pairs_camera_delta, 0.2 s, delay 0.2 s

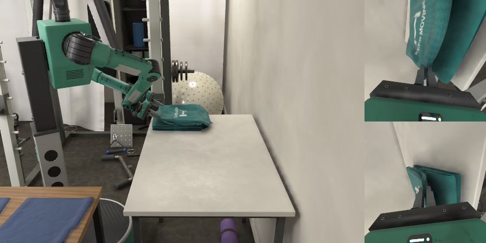R -149 -31 2055, 89 43 17, -46 81 35, 7. L -147 -109 2250, 89 43 17, -46 82 33, 7. Base. Camera 1657, -2 -92 -39

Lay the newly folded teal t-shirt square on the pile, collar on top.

R: position x=-2 y=+2 z=+1 rotation rx=-0.2 ry=+0.1 rz=-0.3 grip=-3 | L: position x=-2 y=+1 z=+2 rotation rx=+0.1 ry=+0.0 rz=-0.1 grip=-2 | base forward=+0 left=+0 turn_left=+0.0
